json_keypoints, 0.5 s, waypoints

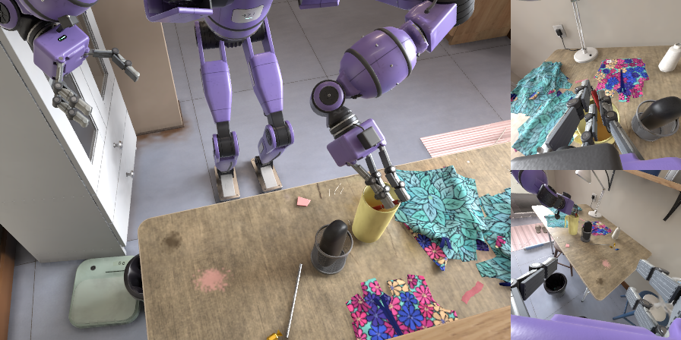R 472 -367 1072, 64 59 -49, 70 -71 4, 128. L 748 148 921, 82 34 -47, 38 -92 0, 10. Camera 1135 -241 1664, -57 14 -81, 24 97 0
{"right": {"points": [395.4, -437.8, 1130.8, 420.0, -313.7, 1068.7, 523.4, -419.4, 1074.8]}, "left": {"points": [649.8, 107.1, 976.9, 753.5, 133.8, 920.7, 742.1, 161.4, 920.7]}}

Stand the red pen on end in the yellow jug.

{"right": {"points": [395.2, -437.9, 1130.0, 419.9, -313.7, 1068.0, 523.3, -419.3, 1074.2]}, "left": {"points": [649.8, 107.0, 972.4, 755.4, 129.0, 916.1, 740.1, 165.9, 916.1]}}
